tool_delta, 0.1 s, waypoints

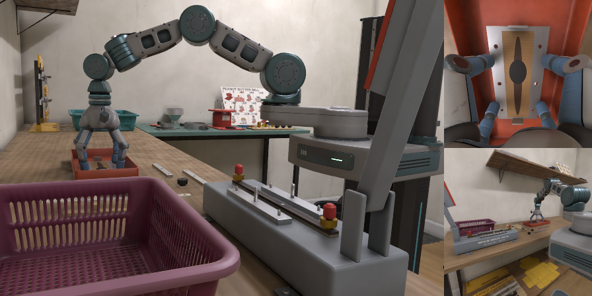R -335 207 1024, 0 100 0, -93 0 36, 107, tips 0 -63 157, 63 0 158, 0 63 158, -64 0 158. Camera 230, 1 15 99, 100 -3 0

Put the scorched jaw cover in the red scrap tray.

R500500499500500500485t500499501i498500500m500498501r503500501
